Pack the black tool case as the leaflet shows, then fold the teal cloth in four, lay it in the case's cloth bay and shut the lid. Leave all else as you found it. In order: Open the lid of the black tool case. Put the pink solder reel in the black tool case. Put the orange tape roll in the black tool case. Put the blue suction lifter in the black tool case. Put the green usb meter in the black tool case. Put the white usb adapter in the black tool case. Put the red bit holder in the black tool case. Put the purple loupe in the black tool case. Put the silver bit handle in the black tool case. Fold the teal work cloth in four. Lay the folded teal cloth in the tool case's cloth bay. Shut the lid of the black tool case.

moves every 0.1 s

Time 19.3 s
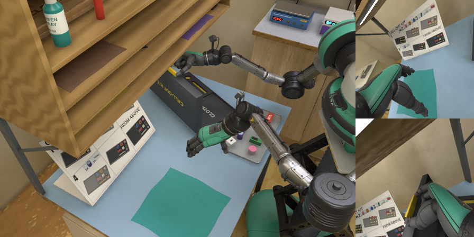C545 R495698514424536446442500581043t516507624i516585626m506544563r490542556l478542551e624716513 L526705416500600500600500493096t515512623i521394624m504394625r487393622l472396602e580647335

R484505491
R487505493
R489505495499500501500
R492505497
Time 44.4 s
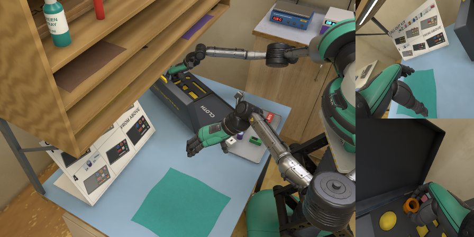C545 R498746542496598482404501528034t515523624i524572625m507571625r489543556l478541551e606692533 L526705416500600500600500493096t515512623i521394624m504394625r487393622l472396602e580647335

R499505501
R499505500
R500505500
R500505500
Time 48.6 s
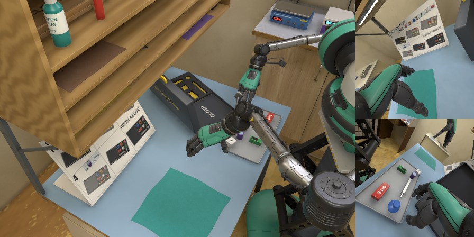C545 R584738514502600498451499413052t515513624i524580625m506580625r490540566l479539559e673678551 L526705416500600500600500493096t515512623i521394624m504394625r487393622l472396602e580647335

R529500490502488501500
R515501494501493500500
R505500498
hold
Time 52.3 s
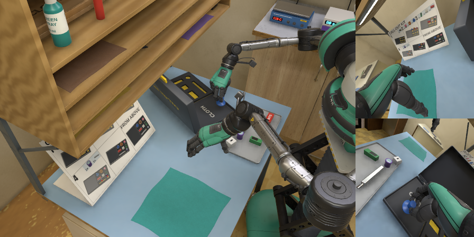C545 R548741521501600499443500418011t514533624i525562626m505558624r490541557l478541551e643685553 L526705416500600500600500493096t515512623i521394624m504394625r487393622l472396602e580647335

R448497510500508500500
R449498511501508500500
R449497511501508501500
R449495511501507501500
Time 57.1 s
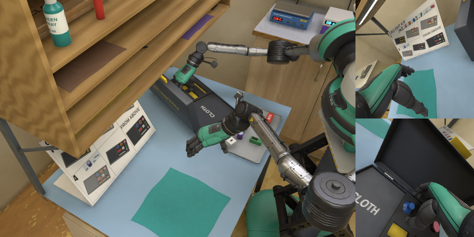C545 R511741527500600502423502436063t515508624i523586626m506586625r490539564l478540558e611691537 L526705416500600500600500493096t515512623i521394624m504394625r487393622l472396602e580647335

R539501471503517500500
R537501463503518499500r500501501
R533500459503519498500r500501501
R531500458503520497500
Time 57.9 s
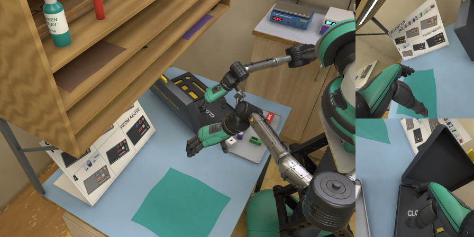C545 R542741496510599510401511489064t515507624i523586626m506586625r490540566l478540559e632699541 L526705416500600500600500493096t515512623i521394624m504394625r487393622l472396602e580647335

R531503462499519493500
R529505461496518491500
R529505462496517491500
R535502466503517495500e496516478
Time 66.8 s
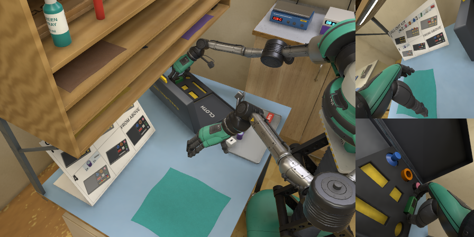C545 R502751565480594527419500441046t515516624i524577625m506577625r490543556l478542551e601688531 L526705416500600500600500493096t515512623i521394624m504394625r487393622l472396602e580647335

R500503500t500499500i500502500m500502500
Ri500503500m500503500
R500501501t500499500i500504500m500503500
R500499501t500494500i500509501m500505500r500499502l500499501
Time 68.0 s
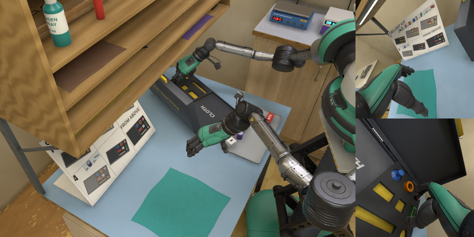C545 R510744552480594528418500443059t515509625i524584625m506584625r490539565l479539559e618699535 L526705416500600500600500493096t515512623i521394624m504394625r487393622l472396602e580647335

R524496452494498496500r500501501
R523495453494498495500
R523495453494498495500e517512495
R524496453495499496500
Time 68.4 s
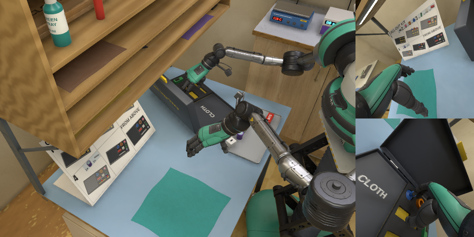C545 R520742532485597521419500441059t515509625i524584625m506584625r490540566l479539559e627704534 L526705416500600500600500493096t515512623i521394624m504394625r487393622l472396602e580647335

R524498453495499496500
R524499453495499496500
R524498453495499496500
R524498453495499496500
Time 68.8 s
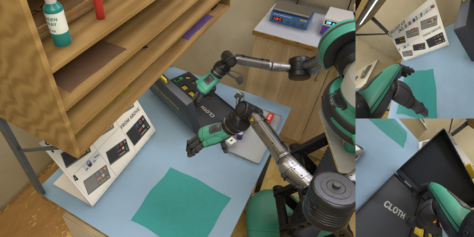C545 R531741511490598514420500440059t515509625i524584625m506584625r490540566l479539559e635708531 L526705416500600500600500493096t515512623i521394624m504394625r487393622l472396602e580647335

R523498453495499496500
R523499454495499496500
R524500454496499496500
R524501454496499497500e509511484
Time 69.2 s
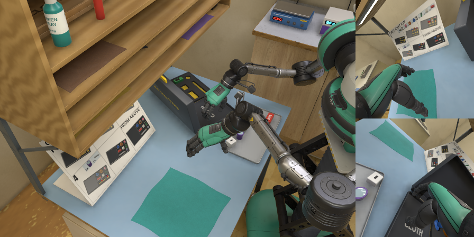C545 R542740491495600508421501439059t515509625i524584625m506584625r490540566l479539559e639712527 L526705416500600500600500493096t515512623i521394624m504394625r487393622l472396602e580647335

R525501454496499497500e509511482
R524499454496499497500
R523498456496500497500
R519500464497500497500
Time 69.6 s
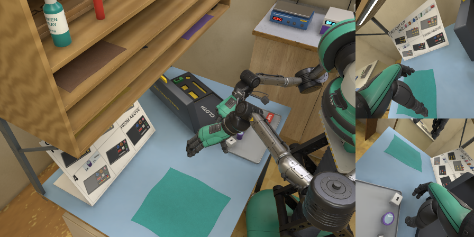C545 R552740470499600502421501439059t515509625i524584625m506584625r490540566l479539559e642717520 L526705416500600500600500493096t515512623i521394624m504394625r487393622l472396602e580647335

R514502474498499498500
R507502486
R502500495499500500500
hold
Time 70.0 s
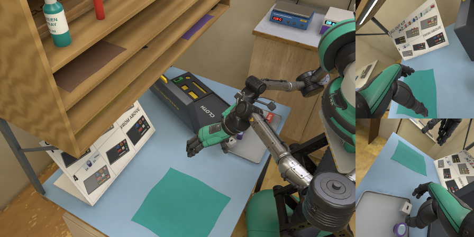C545 R556740463501600500421501438059t515509625i524584625m506584625r490540566l479539559e644718517 L526705416500600500600500493096t515512623i521394624m504394625r487393622l472396602e580647335

hold
R500500500
hold
R500501500t500502500i500497500m500497500
R500507501t500505500i500495500m500495500
R500513501500499500500i500495500m500495500
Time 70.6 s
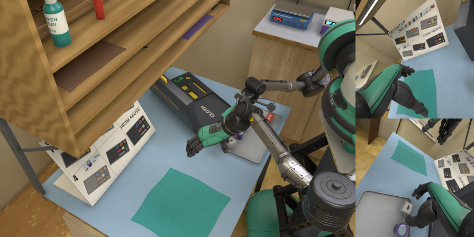C545 R556742463501600500421501438053t515512625i524580625m506580625r490540566l479539559e644718517 L526705416500600500600500493096t515512623i521394624m504394625r487393622l472396602e580647335

R500515501t500504500
R500514501t500503500i500498500m500498500
R500512500t501511499i499494500m500494499r500500498l500500499
R500511500t500502500i500498500m500499500r500500501l500500501
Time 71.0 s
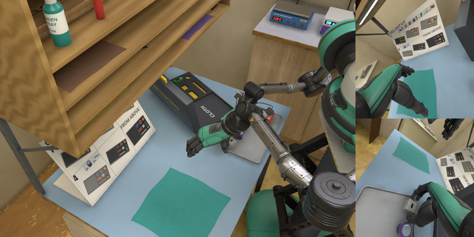C545 R556748463501600500422501437040t515520624i523575625m506575625r490540565l478539559e646718517 L526705416500600500600500493096t515512623i521394624m504394625r487393622l472396602e580647335

R500507500t500498500i500501500m500502500r500500501l500500501
hold
Ri500502500
hold
Rt500503500i500497500m500498500
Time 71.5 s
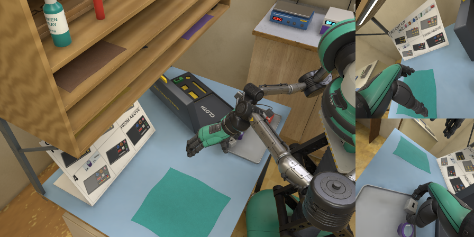C545 R556750463501600500422501438047t515516624i524577625m506578625r490540566l478539560e646718517 L526705416500600500600500493096t515512623i521394624m504394625r487393622l472396602e580647335

Rt500509500i500491500m500492500
Rt500512500i500488500m500488500
Rt500504500i500499500m500495500
Rt501507498i499497499m500499499r500500499l501500499
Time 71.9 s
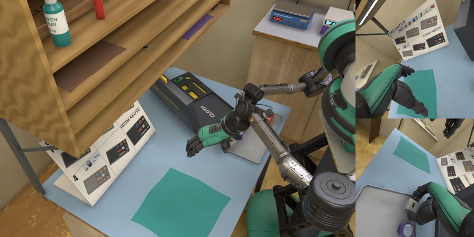C545 R556750463501600500422501438032t515523625i524570626m506570625r490540566l478539560e646718517 L526705416500600500600500493096t515512623i521394624m504394625r487393622l472396602e580647335

Rt502517496i499492498m500495498r500500497l501500497
Rt502524492i499487497m500490496
Rt502522493m500489496r500500497l501500497
R500497501t502524493i498486496m499487496r500500497
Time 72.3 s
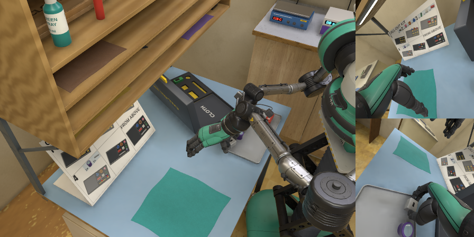C545 R556750463501600500422501438029t515526624i524569625m507570625r490540562l479539556e646718517 L526705416500600500600500493096t515512623i521394624m504394625r487393622l472396602e580647335

R498487505500502499500t502523493r500500497l500500498
R494479511500506499500m499488496r500500497l500500498
R486489526500514499500r500500497l500500498
R479504540500521498500e500501497
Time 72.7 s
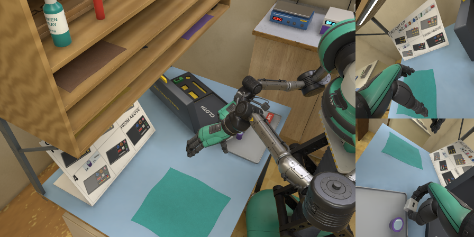C545 R552745472503600500413502450028t515526624i523569625m506569625r490540559l479539554e645718518 L526705416500600500600500493096t515512623i521394624m504394625r487393622l472396602e580647335

R476503546500523499500r500501498l500501498e499502496
R476494548501524500500
R476488548501525501500
R476488548501525502500r499501499l500501499
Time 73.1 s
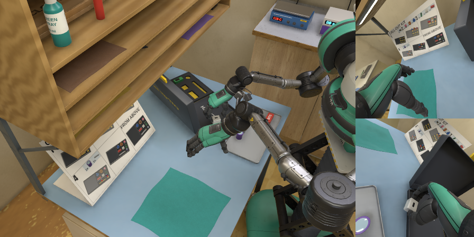C545 R541743493502600499401502485028t515526624i523569625m506569625r490541557l479540552e643718517 L526705416500600500600500493096t515512623i521394624m504394625r487393622l472396602e580647335

R476492549501525502500
R476496549501525501500
R475497549501525500500r500501499l500501499
R475497549501525500500
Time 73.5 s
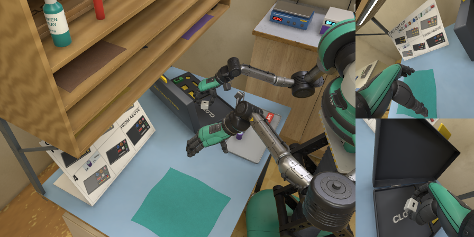C545 R531741514502600499402502522028t515526624i523569625m506569625r490542556l478542551e635717516 L526705416500600500600500493096t515512623i521394624m504394625r487393622l472396602e580647335

R475497550501525501500
R475498550501526501500
R475499550501526500500
R475499550501525500500
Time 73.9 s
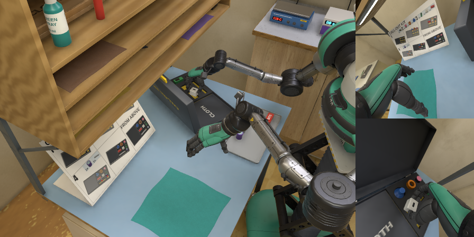C545 R520741536502600499418502557028t515526624i523569625m506569625r490542556l478542551e623714515 L526705416500600500600500493096t515512623i521394624m504394625r487393622l472396602e580647335

R475497549501525501500
R477496546501524501500
R483502535501518500500
R490510522501511500500
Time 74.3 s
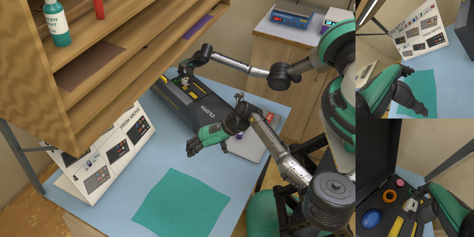C545 R511742553502600499439502579028t515526624i523569625m506569625r490542556l478542551e609706515 L526705416500600500600500493096t515512623i521394624m504394625r487393622l472396602e580647335

R495509510502505501500
R498503503
R500500500
Rt501524493r500501500
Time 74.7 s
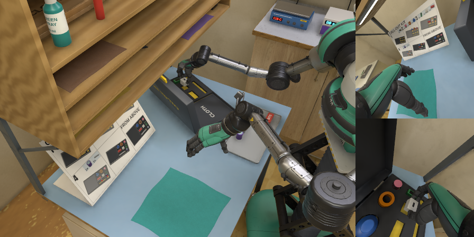C545 R510744554501600500441500581028t515526624i523569625m506569625r490542556l478542551e607705515 L526705416500600500600500493096t515512623i521394624m504394625r487393622l472396602e580647335

hold
hold
R500501500
R501503500500501500500
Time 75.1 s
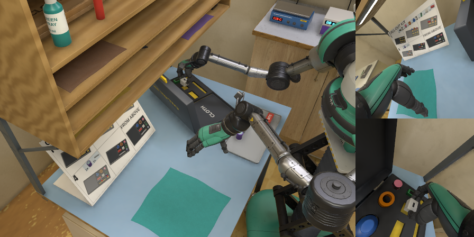C545 R510744554501600500441500581028t514526624i523569625m506569625r490543556l478542551e607706515 L526705416500600500600500493096t515512623i521394624m504394625r487393622l472396602e580647335

R501505500
R501505500
R501505500
R501505501
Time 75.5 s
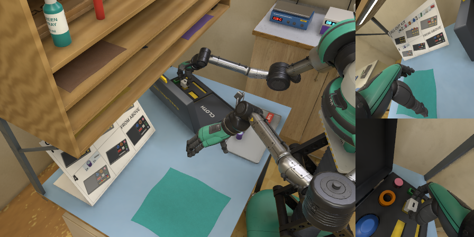C545 R511747554501600500441500581028t514526624i523569625m506569625r490543556l478542551e608706515 L526705416500600500600500493096t515512623i521394624m504394625r487393622l472396602e580647335

R501505501
R501505500
R500505500
R500504500
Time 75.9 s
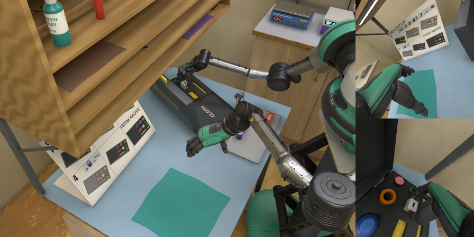C545 R511749554501600500441500581028t514526624i523569625m506569625r490543556l478542551e608706515 L526705416500600500600500493096t515512623i521394624m504394625r487393622l472396602e580647335

R500505500
R500504500
R501504500
R501504500
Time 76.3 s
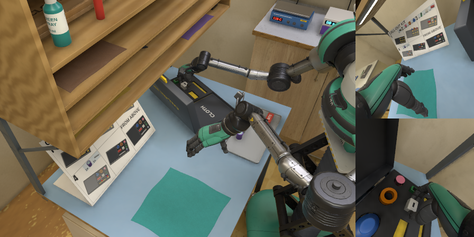C545 R511750554501600500441500581028t514526624i523569625m506569625r490543556l478542551e608707515 L526705416500600500600500493096t515512623i521394624m504394625r487393622l472396602e580647335

R500504500
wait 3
Rt501513497i500494499m500494498
R501503500t500501500i500500501m500500501
R501502500t500499500i500501500m500501500
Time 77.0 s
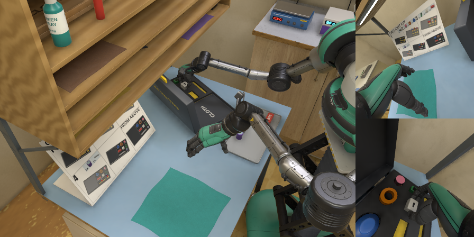C545 R511751554501600500441500581031t514524624i524570626m506570625r490543556l478542551e608706514 L526705416500600500600500493096t515512623i521394624m504394625r487393622l472396602e580647335

Rt500499500i500501500m500501500
R500501500t500498499i500502499m500502499
R500499500t500498500i500503500m500503500
R500496500t500493500i500505500m500505500r500498503l500498503
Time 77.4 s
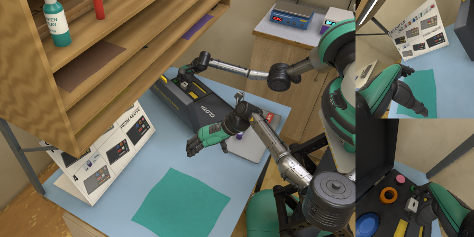C545 R511751554501600500441500581036t514522624i524573625m506573625r490543556l478542551e608707514 L526705416500600500600500493096t515512623i521394624m504394625r487393622l472396602e580647335

R500493500t500495500i500503500m500503500r500497504l500499503
R500490500t501497500r500500505l501498506
R502488499500499500500r500499504l501500504
R508485495500492500500r500500502l500500503
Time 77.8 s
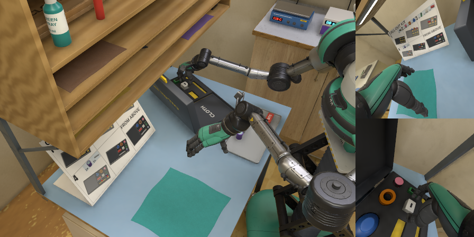C545 R512746554501600500440500580043t515518624i524575625m506576625r490541562l478540557e608706515 L526705416500600500600500493096t515512623i521394624m504394625r487393622l472396602e580647335

R516486489500483499500r500500502l500500502
R524493484501474498500i500501500r500500502
R530500479501467498500r500500502
R533502478501464499500r500500502l500500501
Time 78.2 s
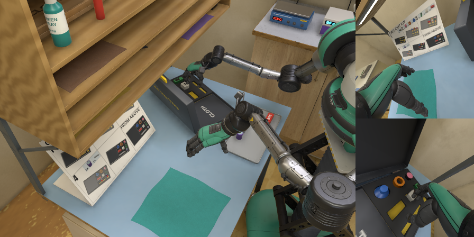C545 R523744547502600502413501549043t515518624i524576625m506576625r490541564l478540558e622712519 L526705416500600500600500493096t515512623i521394624m504394625r487393622l472396602e580647335

R534500477501463499500r500500502
R534498477501463498500l501499501
R533497477501463498500
R534497476501463498500
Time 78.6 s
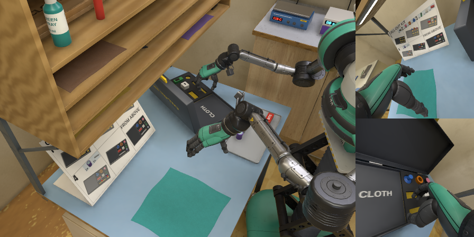C545 R537743537502600506400502496043t515518624i524576625m506576625r490540566l479539560e639712527 L526705416500600500600500493096t515512623i521394624m504394625r487393622l472396602e580647335

R534499476501464498500
R534500476502464499500
R535501476502463499500
R535501477501463499500
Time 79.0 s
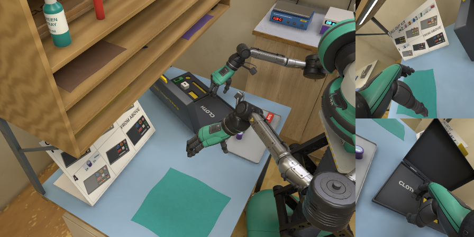C545 R552742527498600510417504445043t515518624i524576625m506576625r490540566l479539560e652708534 L526705416500600500600500493096t515512623i521394624m504394625r487393622l472396602e580647335

R534500477501464500500
R534499478500464500500
R534498479500463500500
R534499479500463501500
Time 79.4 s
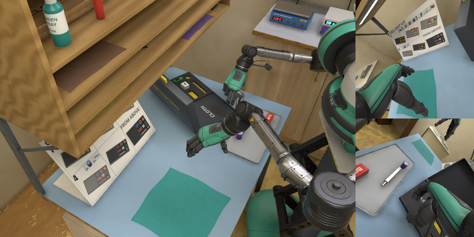C545 R566741518492599508457504410043t515518624i524576625m506576625r490540566l479539560e659702539 L526705416500600500600500493096t515512623i521394624m504394625r487393622l472396602e580647335

R535500478501464501500
R536501476502464502500e510493504
R536503474502464503500
R536505475502464504500
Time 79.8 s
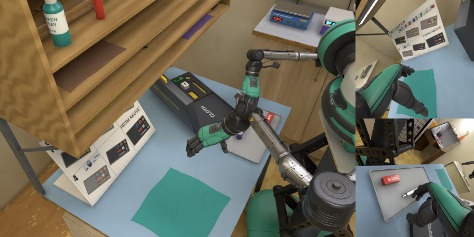C545 R581742507483598505510506401043t515518624i524576625m506576625r490540566l479539560e664699541 L526705416500600500600500493096t515512623i521394624m504394625r487393622l472396602e580647335

R536505477502464504500
R534502480501464501500
R532499484500464496500
R527495490502465491500
